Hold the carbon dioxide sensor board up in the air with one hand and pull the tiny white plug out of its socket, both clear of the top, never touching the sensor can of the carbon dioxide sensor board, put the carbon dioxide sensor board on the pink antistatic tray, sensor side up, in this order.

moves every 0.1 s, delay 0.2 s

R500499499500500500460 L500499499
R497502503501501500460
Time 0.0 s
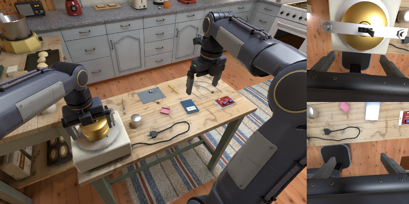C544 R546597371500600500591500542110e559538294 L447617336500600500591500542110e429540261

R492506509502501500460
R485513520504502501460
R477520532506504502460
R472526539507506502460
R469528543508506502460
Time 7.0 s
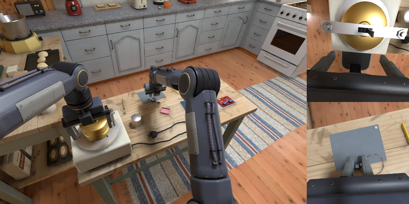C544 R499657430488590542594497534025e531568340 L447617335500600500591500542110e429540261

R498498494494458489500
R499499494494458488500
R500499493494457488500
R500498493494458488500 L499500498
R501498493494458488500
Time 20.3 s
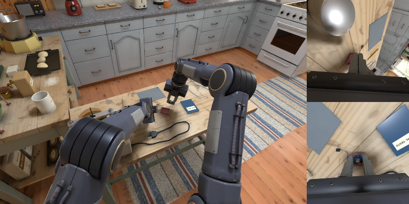C544 R523652409482598505594519471022e551564335 L498650395521570569483433573000e474566289

L488512498475482493500
L492517499478485494500
L496518499487491497500
L498516498495497499500
L500509498
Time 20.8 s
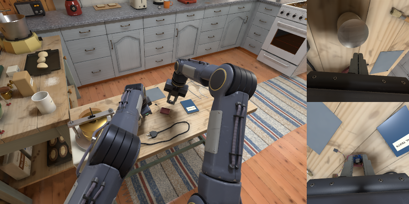C544 R523652409482598505594519471022e551564335 L490657394514592536451475584000e478581297

hold
R500499499 L499500499500500500500
hold
hold
L500499499500500500522
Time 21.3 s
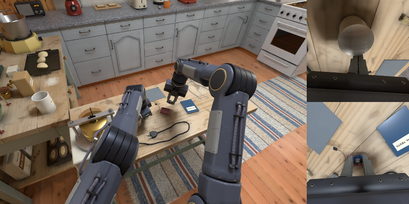C544 R523652409482598505594519471022e551564335 L490661394514594532449480584000e477585299

hold
L499499498
hold
hold
L500499499
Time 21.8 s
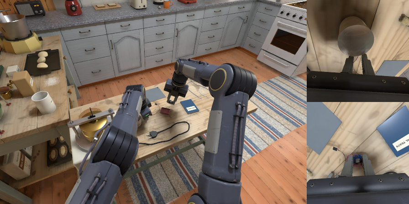C544 R523652409482598505594519471022e551565335 L490662394514594531449480584022e477586300

hold
hold
L499497498
L499490498
R498499498 L497481497
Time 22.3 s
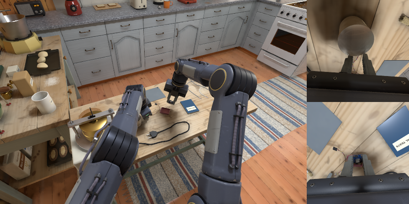C544 R523652409482598505594519471022e551564335 L490661394514594531449480584022e477586299

R494501494 L490469494
R488504490501501500500 L484462491
R481509486 L484465491
R479513485 L488477493
R487516490 L493489496
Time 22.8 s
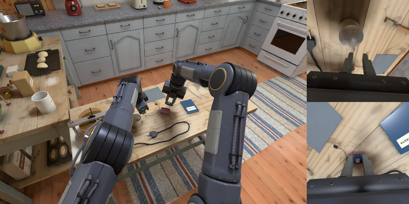C544 R520654407482598506594519470022e551563335 L485648392514594532449480583022e475578297

R495515495
R499512498 L500498499
R500506499
R500502498
hold
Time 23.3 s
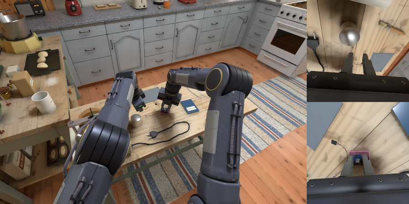C544 R515661404482598506594519470022e549564336 L483644391514594531449480584022e474574295

hold
hold
R499499499
hold
R499499500
R499499500
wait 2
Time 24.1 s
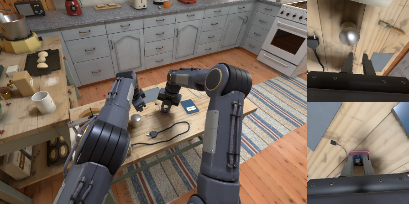C544 R515662404482598506594519470022e548565336 L483644391514594531449480584022e474574295

R499499499500500500510
R499499499500500500505
hold
R499498499
R500492498
R500483499
R500467499
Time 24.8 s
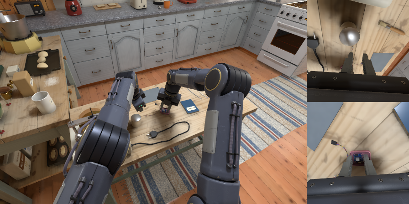C544 R515662404482598506594519470027e548565336 L483644391514594531449480584022e474574295

R499456499
R499458499
R499470499e503494494
R500484499 L499500499
hold
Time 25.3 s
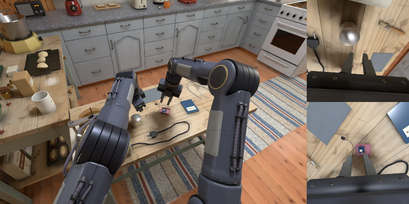C544 R515646404482598506593519470027e549559331 L483644391514594531449480584022e474574295

hold
hold
hold
hold
hold
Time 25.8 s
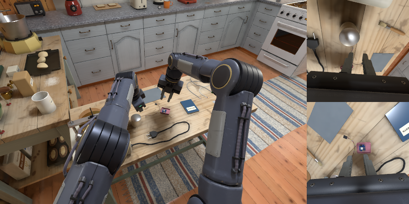C544 R515642404482598506594519470027e549558330 L483644391514594531449480584022e474574295

hold
hold
hold
hold
hold
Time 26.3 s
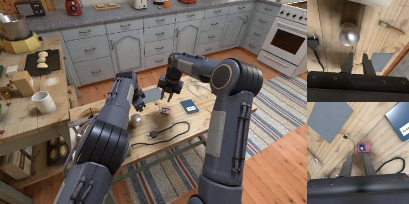C544 R515642404482598506594519470027e549558330 L483644391514594531449480584022e474574295

done
